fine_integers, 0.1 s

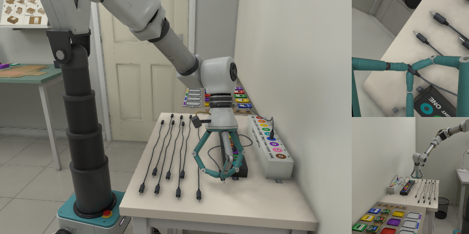R 593 -278 20, 11 -34 -93, -29 89 -36, 9, tips 0 -12 165, 10 5 166, -9 4 166. Base. Camera 611 -817 426, -24 90 -38, 97 25 0
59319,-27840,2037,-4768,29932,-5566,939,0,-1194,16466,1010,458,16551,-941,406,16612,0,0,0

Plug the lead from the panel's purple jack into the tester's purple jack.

59279,-27809,2624,-4584,30032,-5437,0,0,-658,16176,59,-14,16033,109,-84,16004,-3,5,0
